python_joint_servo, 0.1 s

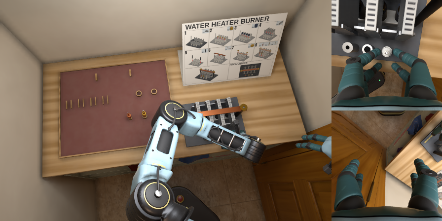R joints 77 18 -71 72 -107 100 141, 547 -78 241, 0 0 -100, 0 100 0, 112, tips 19 -66 131, 19 66 131, -19 66 131, -19 -66 131. L joints 58 33 -91 98 41 -90 -142, 453 169 51, 21 33 -92, 83 -56 0, 24, tips 19 20 131, 19 -20 131, -19 -19 131, -19 19 130. Torso joints 822. Base. Camera 121 231 1077, 22 20 -95, 67 -74 0
right.servo_j([1.341, 0.306, -1.241, 1.252, -1.864, 1.742, 2.454])
right.gripper.move(0.112)
right.move_thumb(0.019, -0.066, 0.131)
right.move_index(0.019, 0.066, 0.131)
right.move_middle(-0.019, 0.066, 0.131)
right.move_ring(-0.019, -0.066, 0.131)
left.servo_j([1.012, 0.572, -1.592, 1.712, 0.724, -1.576, -2.482])
left.gripper.move(0.024)
left.move_thumb(0.019, 0.020, 0.131)
left.move_index(0.019, -0.020, 0.131)
left.move_middle(-0.019, -0.019, 0.131)
left.move_ring(-0.019, 0.019, 0.130)
torso.move(0.822)
base.move(0.000, 0.000, 0.000)

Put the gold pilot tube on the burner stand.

right.servo_j([1.341, 0.307, -1.241, 1.253, -1.864, 1.742, 2.455])
left.servo_j([1.043, 0.596, -1.569, 1.773, 0.756, -1.627, -2.483])
left.gripper.move(0.023)
left.move_middle(-0.019, -0.020, 0.131)
left.move_ring(-0.019, 0.020, 0.131)
